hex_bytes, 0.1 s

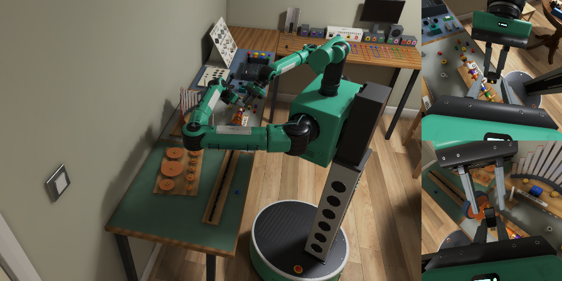R 188 932 1495, -58 71 -39, -56 0 83, 21. L 160 908 1476, 59 70 39, 55 0 -83, 43. Base. Camera 1116, 0 62 78, 100 -1 0

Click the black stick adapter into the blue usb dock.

800800800800800800FFF7FE7F38318008008009D0800800800
